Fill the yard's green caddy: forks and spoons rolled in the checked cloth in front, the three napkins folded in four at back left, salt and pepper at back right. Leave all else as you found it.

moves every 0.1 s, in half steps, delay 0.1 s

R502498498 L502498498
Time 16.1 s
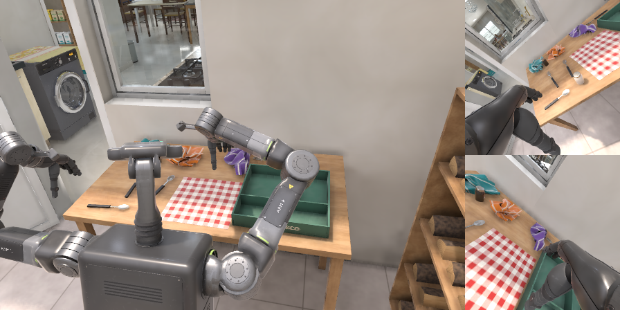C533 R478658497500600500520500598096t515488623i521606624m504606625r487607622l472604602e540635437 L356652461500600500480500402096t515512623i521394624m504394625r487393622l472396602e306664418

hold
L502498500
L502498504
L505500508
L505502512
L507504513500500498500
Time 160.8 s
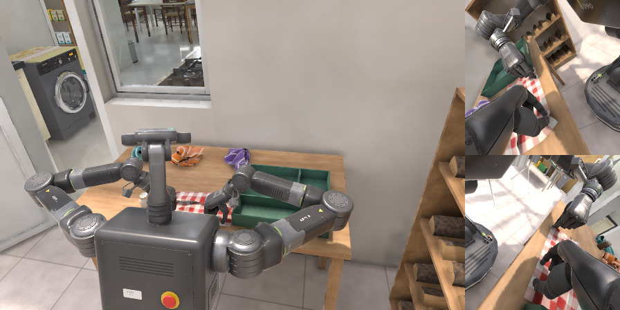C533 R473709470498600501401498517018t515524624i515571626m506544574r490540566l478539559e568673437 L427706477500600500401500513000t516461623i517447624m507455563r490457556l478458551e328664470

hold
Rt500501501
Rt500503501i500497500
R498504498t501507499i501489498m500500499r500500499
R496504500t502519495i503478494m500500497r500500497l501501498
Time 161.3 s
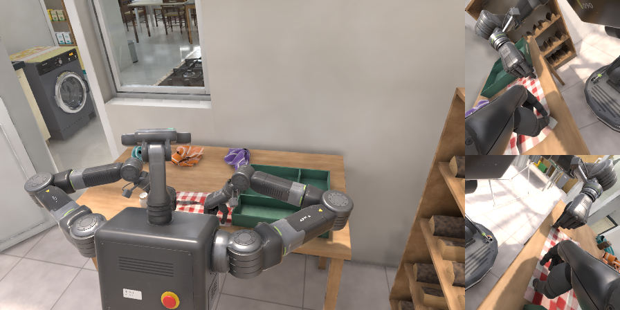C533 R473709470498600501401498517017t515524625i515570626m506544574r490540566l478539559e568673437 L427706477500600500401500513000t516461623i517447624m507455563r490457556l478458551e328664470

R494504501t503529490i504471489l501501497
R494502499t500499501i499504501m500500501r500500501l500500501
R494498499t499492503i497509504
R494498499t500502500i498498500m500500499r500501500l500500501
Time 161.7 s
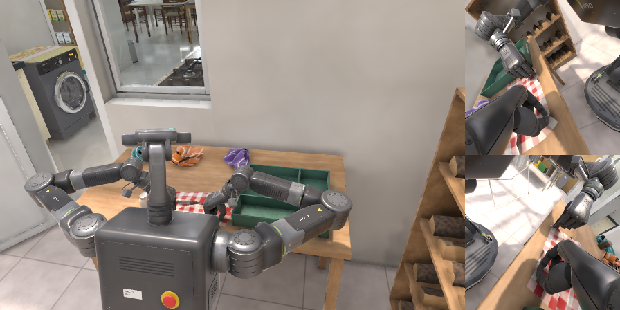C533 R472710470498600500401498517000t516539622i518555623m506544573r490540564l479539558e567673438 L427706477500600500401500513000t516461623i517447624m507455563r490457556l478458551e328664470

R496500498t502516494i503481492m500500497r500500497l501500497
R496500498t502523491i504477489l501501497
R494498501i502482491m500500497r500500497l501501497
R494498501t499492503i494510503m500500503r500500502l500500502
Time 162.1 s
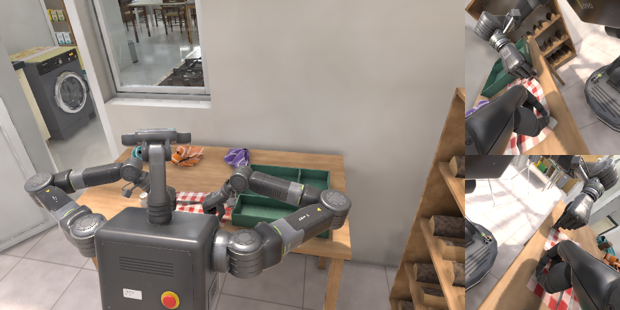C533 R471710470498600500401498517000t516542621i522550622m506544571r490540563l479539557e567674439 L427706477500600500401500513000t516461623i517447624m507455563r490457556l478458551e328664470

R494498501t501493503i497508503m500500504r500500504l500499503
R496498498t502503500i500499500m500500502r500500502l500499502
R496500498t500499502i499502502m500500502r500500502l500500502
Rt500501501i499500501m500500501
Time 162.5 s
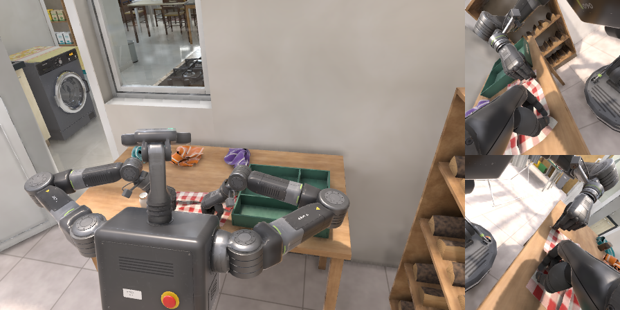C533 R470710471498600500401498517000t515540623i517554624m506544573r490540565l479539559e566673440 L427706477500600500401500513000t516461623i517447624m507455563r490457556l478458551e328664470

R498500498t500500502i500500502
Rt500502501i500497501
Rt500503501i500495500
Rt500505500i501494498
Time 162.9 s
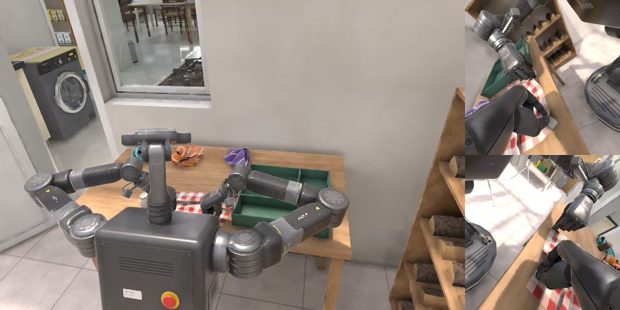C533 R469709471498600500401498517000t515541624i516554626m506544574r490540566l479539560e566673440 L427706477500600500401500513000t516461623i517447624m507455563r490457556l478458551e328664470

Rt500506500i501493498
Rt501508497i502492497l500500499
Rt502520492i503481492m500500497r500500498l500500498
Rt504532486i506470484r500500497l501500497
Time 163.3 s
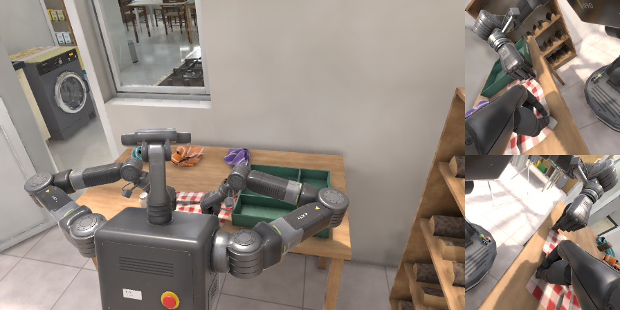C533 R469709471498600500401498517000t515541626i517552626m506544574r490540566l479539560e566673440 L427706477500600500401500513000t516461623i517447624m507455563r490457556l478458551e328664470

Rt504534485i506467482m500500497
Ri505468482m500500497r500500497l501500497
Rt506532485m500500497r500500497
Rm500500497l500500498
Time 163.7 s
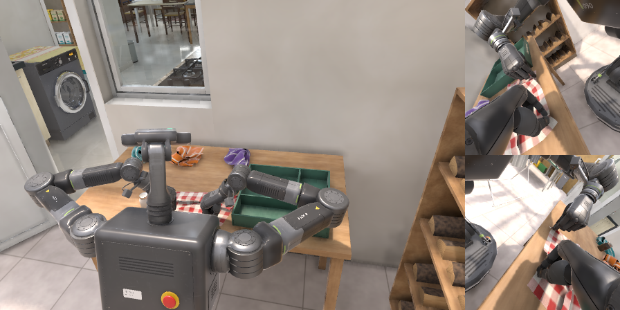C533 R469709471498600500401498517000t511544625i517551625m506544570r491540562l479539556e566673440 L427706477500600500401500513000t516461623i517447624m507455563r490457556l478458551e328664470

Rm500500497r500500497l500500498
Rm500500497l500500498
Rm500500497r500500497l500501498
Rm500500497r499501498l500501498
Rm500500497
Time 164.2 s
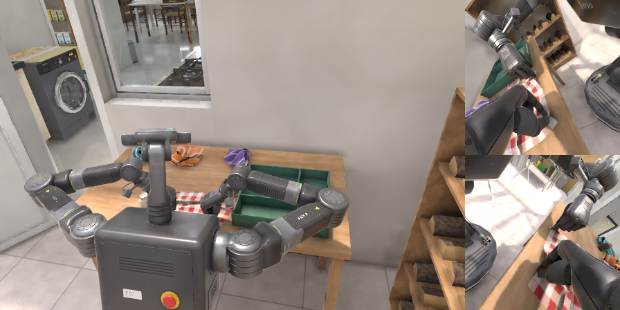C533 R469709470498600500401498517000t511545625i517550625m506544565r490540558l479540552e566673440 L427706477500600500401500513000t516461623i517447624m507455563r490457556l478458551e328664470

Rm500500497r499501499l500501499
Rm500501498r500501499l500501499
Rr500501499
Rm500500499r500501499
Rr500502499
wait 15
R502502498
R504502498t507527488i505473486m500499501r500500501l500500501
R506502498t505509496i502489495m500498504r500497503
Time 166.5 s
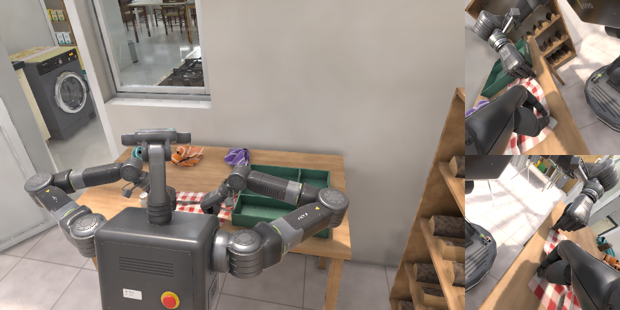C533 R469709470498600500401498517000t511545625i517551625m506545564r490543556l478542551e566673440 L427706477500600500401500513000t516461623i517447624m507455563r490457556l478458551e328664470

R508502497t505501499i500497499m500499508r500497506l501498505
R508502497t504492500i499506500m500499505r500499505l500498504
R510502495t504495500i499502500m500500506r500500504l500499503
Rt504489500i499507499m500500504r500500502l500500502
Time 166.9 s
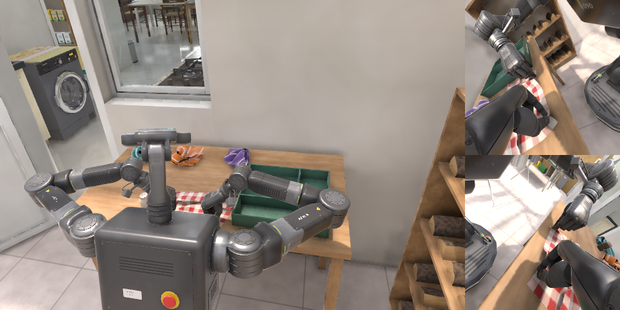C533 R470709470498600501401497517000t513542624i517554626m506543570r490540562l478540556e566673439 L427706477500600500401500513000t516461623i517447624m507455563r490457556l478458551e328664470

R508502497t503492500i499504499r500500502
R508502497t502487500i498510499r500500502l500500502
R510502497t501489500i499505500r500500502
R508502495t500484500i499508501r500500502l500500502
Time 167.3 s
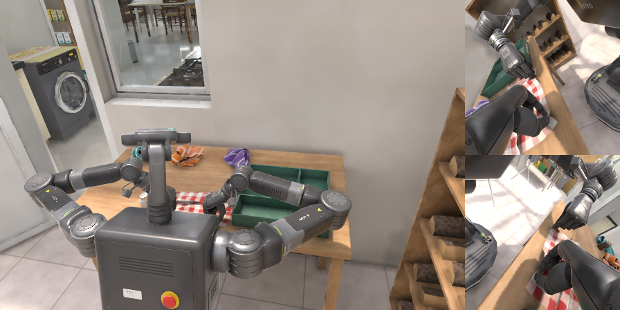C533 R472709470498600501401498517003t517534623i516560624m506544574r490540564l478540558e567674438 L427706477500600500401500513000t516461623i517447624m507455563r490457556l478458551e328664470

R508502495t500483500i500508501
Rt499485501l501500501
Rt499489501i499507501
R502502498500500498500t499494501i499505500l501499501
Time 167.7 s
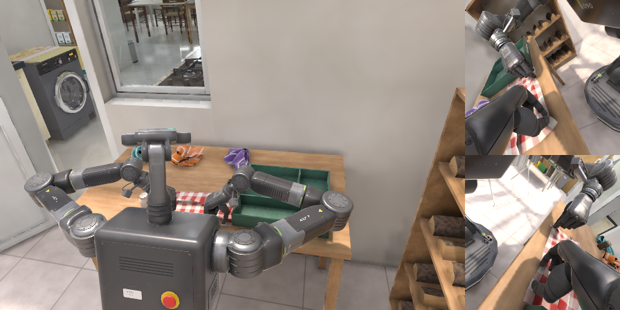C533 R473709470498600501401497517022t516519623i516568625m506544574r490540566l479540559e568674437 L427706477500600500401500513000t516461623i517447624m507455563r490457556l478458551e328664470

R502504498500500496500t499503501i500495499l500499500
R502504498499500494500t500514499i501486497m500500497r500500497l500500498
R500506498498500494500t501524495i503477493
Rt502527492i504477491m500500497r500500497l501500497
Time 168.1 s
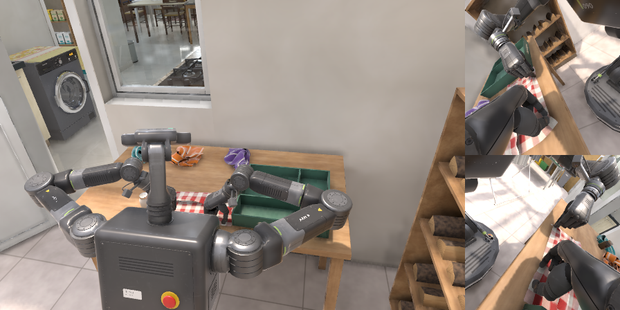C533 R473709470501600500401500517012t515525623i516560624m506544572r490540564l479539558e567673438 L427706477500600500401500513000t516461623i517447624m507455563r490457556l478458551e328664470

Rt501515496i502489496m500500497r500500497l501501497
Rt500502501i500501502m500500497
R502498498t499483505i497520506m500500502r500500502l500500503
Rt498480505m500501503
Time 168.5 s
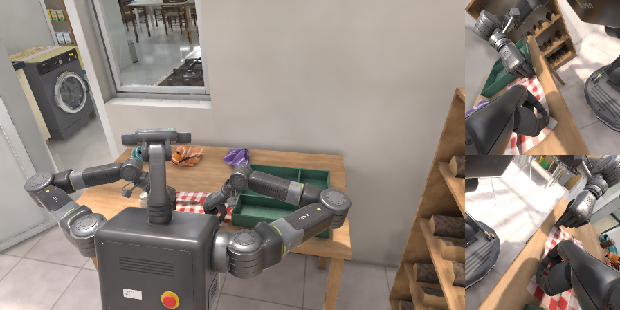C533 R473710470501600499401501517000t516539621i518551621m506544569r490540561l479540555e567673439 L427706477500600500401500513000t516461623i517447624m507455563r490457556l478458551e328664470

Rt498478504i497518503m500501503l500499504
Rt499482503i498514502m500500502r500500502
Rt499485501i498512501r500500502
Rt500488501i499510501
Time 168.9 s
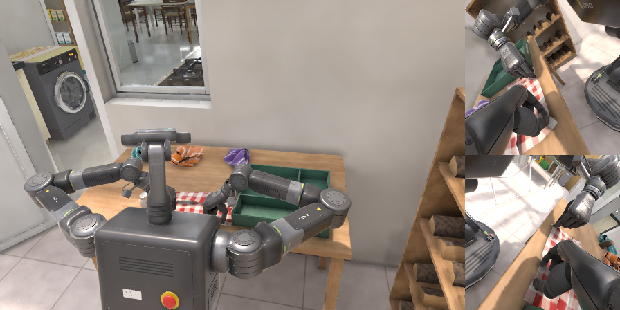C533 R473709470501600500401501517018t515523625i515568625m506544573r490540565l479539560e567673439 L427706477500600500401500513000t516461623i517447624m507455563r490457556l478458551e328664470

R502506498t500492501i499506501m500500501
R500506498t501504500i500500501
R498506498t501517497i501489498m500500499r500500498l500500498
R498506498t503529492i503478493m500500497r500500497
R498506498t503532488i504472489l501500497
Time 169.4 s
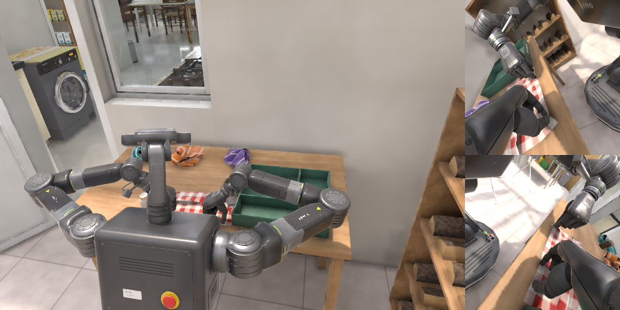C533 R472709470501600500401501517016t515525625i515569625m506544573r490540566l479539559e567673439 L427706477500600500401500513000t516461623i517447624m507455563r490457556l478458551e328664470

R498502498t502521491i503479492m500500497r500500497
R496500498m500500497r500500497l501501497
R496500498t502516493m500500497
R496500500t502518493i503483493m500500497r499500497l500500498
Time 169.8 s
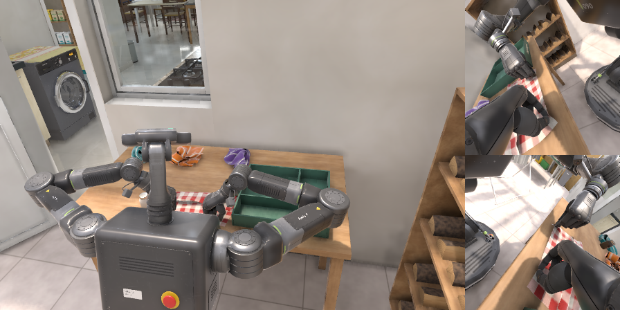C533 R472710470501600500401501517000t516541621i516555622m507544569r491540561l479540556e566673440 L427706477500600500401500513000t516461623i517447624m507455563r490457556l478458551e328664470

Rt502515494i503486494m500500497l500500498
Rt501511496i502489496m500500497r500501497l500500498
Rt500507498i501493498m500500497l500501498
Rt500503500i500497500m500500497r500501498l500501498
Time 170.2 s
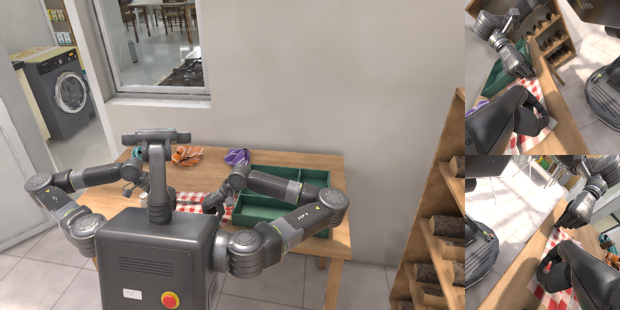C533 R471710470501600499401501517000t516541621i517555623m507544565r490540558l479540553e566673440 L427706477500600500401500513000t516461623i517447624m507455563r490457556l478458551e328664470

Rt500501500i500500501m500501498r499501498
Rt500501500m500501500r499502499l500501499
Rt500510497i501492497m500500502r500501501l500500501
Rt502520492i503483492
Rt502523489i504479489m499500500r500501500l501500500
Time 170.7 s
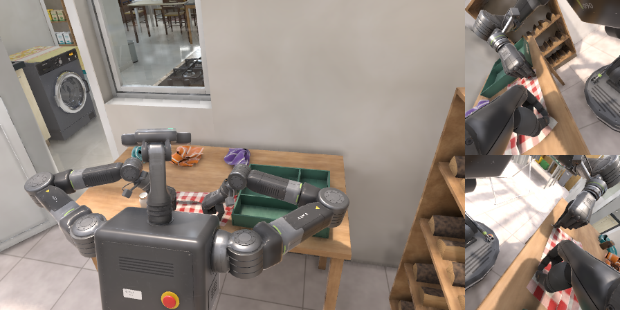C533 R471710470501600499401501517000t516541622i517555623m507545564r490542557l478541552e566673440 L427706477500600500401500513000t516461623i517447624m507455563r490457556l478458551e328664470

Rt502523489m500500499l500501499
hold
Rm500500499r500500499
Rt503523489i504478489
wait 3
R500500498 L500494498
R500494498 L502490500
R500490498 L502486502
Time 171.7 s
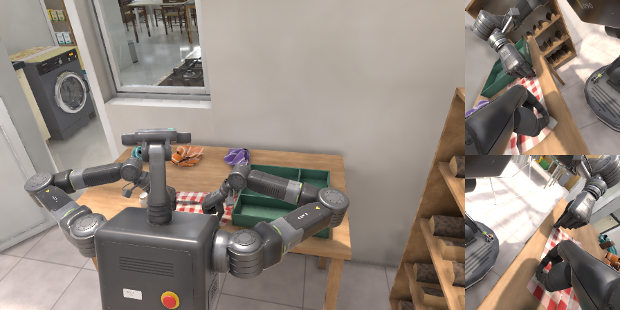C533 R471710470501600500401501517000t516541622i517555624m506545563r490543556l478542551e566673440 L427706477500600500401500513000t516461623i517447624m507455563r490457556l478458551e328664470

R500484500t502524489 L502484502
R500482502 L500480502
R500480502i504477489 L502480504
R500480502 L502478506
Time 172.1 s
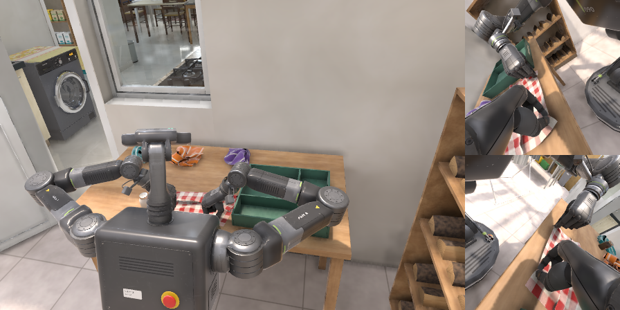C533 R471707471501600500401501517000t516542622i517556624m506545563r490543556l478542551e566672441 L428703478500600500401500513000t516461623i517447624m507455563r490457556l478458551e328663470

R500478504i504476488 L503478508
R501476506 L503476510e506486505
R501476508t503524488e500484504 L503476512
R503476508 L505476514
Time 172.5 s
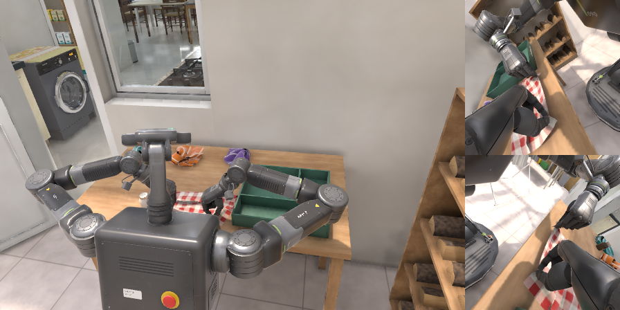C533 R471703472501600500401501517000t516542623i517556624m506545563r490543556l478542551e565669442 L428699480500600500401500513000t516461623i517447624m507455563r490457556l478458551e329661471

R503476510 L505476514
R501474512 L505476516
R501474512 L505478518
R501474514 L506478520
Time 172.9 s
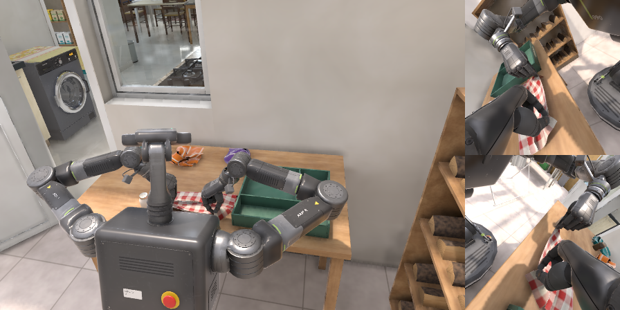C533 R472699474501600499401501517000t516542623i517556624m506545563r490543556l478542551e564667443 L429695483500600500401500513000t516461623i517447624m507455563r490457556l478458551e331659473

R503474516 L506478522
R504476518500500502500 L506480522
R504476520 L506482522
R504478520 L506482524
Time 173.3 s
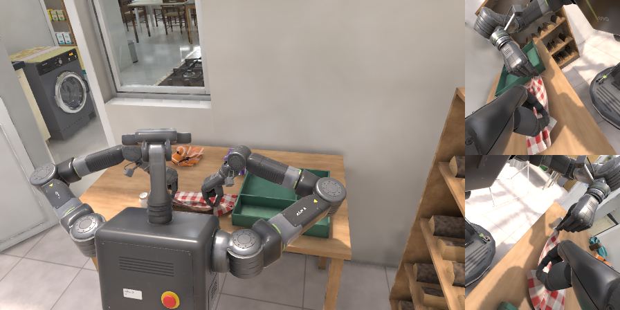C533 R472694478500600500401501517000t516542623i517556624m506545563r490543556l478542551e563665444 L430691487500600500401500513000t516461623i517447624m507455563r490457556l478458551e333658475

R504480520 L506484524
R504480522 L506486524
R504482524 L506488524
R504482524 L506488524
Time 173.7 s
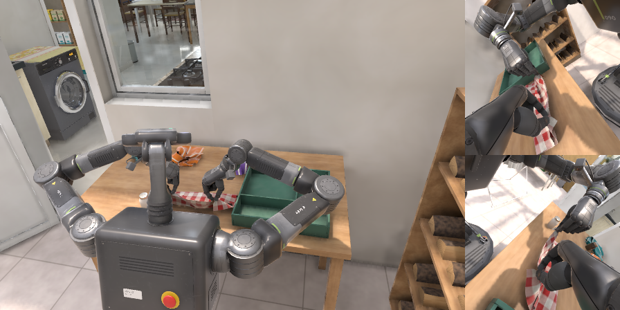C533 R473690482500600499401500517000t516542623i517556624m506545563r490543556l478542551e562664446 L431688492500600500401500513000t516461623i517447624m507455563r490457556l478458551e336658477

R504486524 L506490524e511494509
R504486522502500500500 L504490522e513492509
R506488522 L504492522e513494509
R506488522 L506494520e511500509
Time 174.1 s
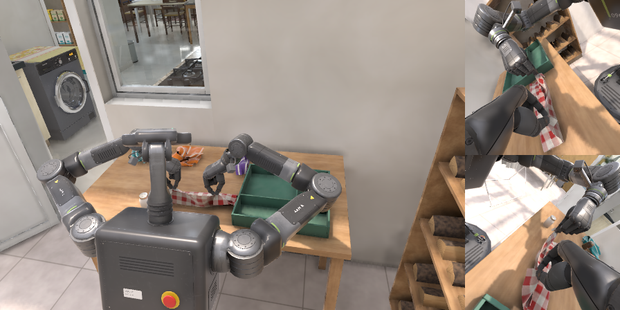C533 R473688486500600500401500517000t516542623i517556624m506545563r490543556l478542551e560664448 L432687497500600500401500513000t516461623i517447624m507455563r490457556l478458551e337657478

R504490522 L505494518e513496509
R504492522 L503496516e509502507
R504494520 L503496514e509502507
R505494518 L503498512e509504507
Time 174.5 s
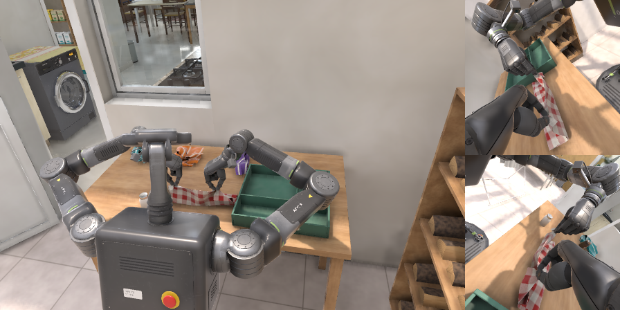C533 R474687491500600500401500517000t516542623i517556624m506545563r490543556l478542551e559663449 L433686501500600500401500513000t516461623i517447624m507455563r490457556l478458551e339656480

R505496516 L503496510e508496505
R503496514 Le506498503
R503496512
R503496512
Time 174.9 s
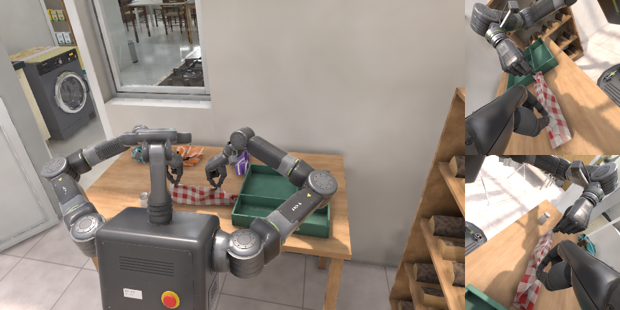C533 R475686495500600500401500517000t516542623i517556624m506545563r490543556l478542551e558663451 L433686503500600500401500513000t516461623i517447624m507455563r490457556l478458551e340656481

R503498510
hold
hold
hold
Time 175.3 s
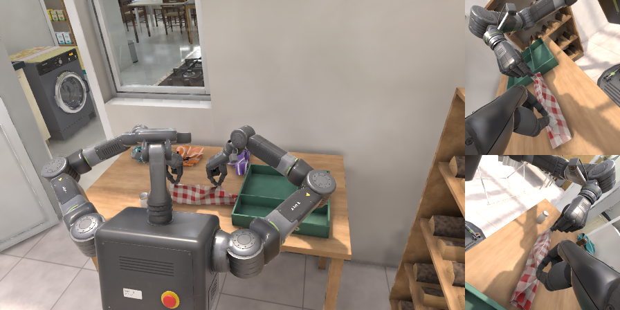C533 R475686497500600500401500517000t516542623i517556624m506545563r490543556l478542551e557663451 L433686503500600500401500513000t516461623i517447624m507455563r490457556l478458551e340656481

hold
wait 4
R500498502 L502498502
R503498508 L502500506
R503500512 L503500512
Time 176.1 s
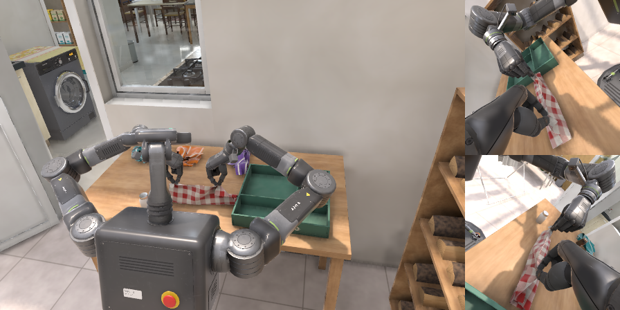C533 R475686497500600500401500517000t516542623i517556624m506545563r490543556l478542551e557663451 L433686503500600500401500513000t516461623i517447624m507455563r490457556l478458551e340656481

R505502514 L501502514
R505502516 L501502516
R505502516 L502502518
R505504518 L504504520
